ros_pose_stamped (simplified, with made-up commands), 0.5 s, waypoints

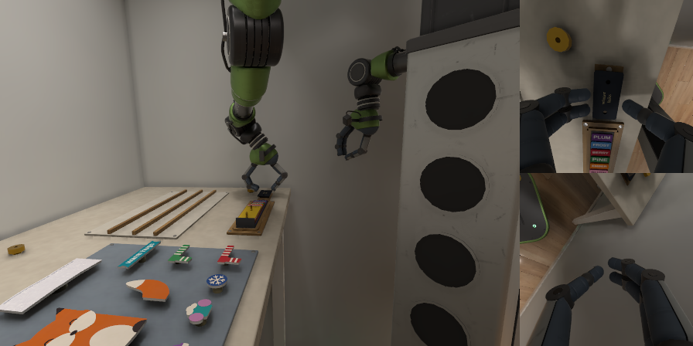R 278 -225 133, 53 0 -85, 85 0 53, 6, tips 0 -13 146, 12 11 147, -12 11 147. L 435 -24 18, 0 0 -100, -71 -70 1, 40, tips 0 29 130, 12 -28 131, -12 -28 130. Base. Camera -231 466 218, 80 -57 -17, -58 -81 -3
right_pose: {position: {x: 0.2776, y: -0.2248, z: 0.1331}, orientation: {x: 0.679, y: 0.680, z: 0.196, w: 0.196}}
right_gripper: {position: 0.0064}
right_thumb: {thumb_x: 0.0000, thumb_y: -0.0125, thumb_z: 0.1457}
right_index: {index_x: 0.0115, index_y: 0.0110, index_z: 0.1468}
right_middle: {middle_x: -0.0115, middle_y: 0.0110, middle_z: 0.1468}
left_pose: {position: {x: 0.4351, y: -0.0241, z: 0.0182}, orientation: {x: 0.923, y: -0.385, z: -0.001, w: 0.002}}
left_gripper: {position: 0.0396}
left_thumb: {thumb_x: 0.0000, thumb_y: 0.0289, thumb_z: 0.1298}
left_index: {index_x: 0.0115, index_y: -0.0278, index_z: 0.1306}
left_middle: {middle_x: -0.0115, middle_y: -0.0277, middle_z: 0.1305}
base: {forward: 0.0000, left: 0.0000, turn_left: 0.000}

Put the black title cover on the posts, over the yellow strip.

right_pose: {position: {x: 0.2776, y: -0.2249, z: 0.1331}, orientation: {x: 0.679, y: 0.680, z: 0.196, w: 0.196}}
right_gripper: {position: 0.0060}
right_thumb: {thumb_x: 0.0000, thumb_y: -0.0128, thumb_z: 0.1458}
right_index: {index_x: 0.0115, index_y: 0.0102, index_z: 0.1459}
right_middle: {middle_x: -0.0115, middle_y: 0.0102, middle_z: 0.1459}
left_pose: {position: {x: 0.4350, y: -0.0237, z: 0.0093}, orientation: {x: 0.923, y: -0.385, z: -0.002, w: 0.002}}
left_gripper: {position: 0.0218}
left_thumb: {thumb_x: 0.0000, thumb_y: 0.0194, thumb_z: 0.1297}
left_index: {index_x: 0.0115, index_y: -0.0183, index_z: 0.1305}
left_middle: {middle_x: -0.0115, middle_y: -0.0183, middle_z: 0.1305}
base: {forward: 0.0000, left: -0.0001, turn_left: 0.000}
